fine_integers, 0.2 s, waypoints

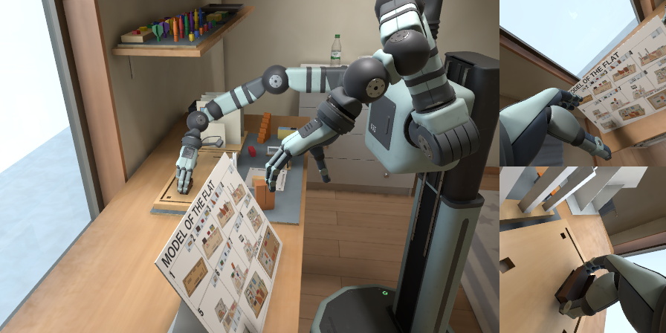R 667 -180 813, 23 -2 -97, 22 97 3, 64, tips 13 2 105, 20 78 106, 5 78 105, -9 37 47. L 434 357 1105, 0 0 -100, -100 0 0, 81, tips 13 10 103, 18 -89 104, 3 -89 105, -11 -90 102. Base. Camera 588 978 1458, -10 -88 -46, -99 11 -1
66719,-17978,81251,3276,28897,46,6374,1343,180,10453,1972,7835,10565,538,7793,10532,-859,3659,4711,43386,35699,110480,22201,-22205,-23,8060,1262,1028,10332,1774,-8899,10427,335,-8948,10526,-1055,-9014,10209,0,0,0

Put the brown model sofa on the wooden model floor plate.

66640,-17881,81274,3210,28859,58,4880,1388,1274,10465,1899,7366,10556,535,7205,10521,-859,3668,4714,43349,35702,110496,22207,-22211,-34,8060,1261,1028,10332,1774,-8899,10427,335,-8948,10526,-1055,-9013,10208,-2,-14,2
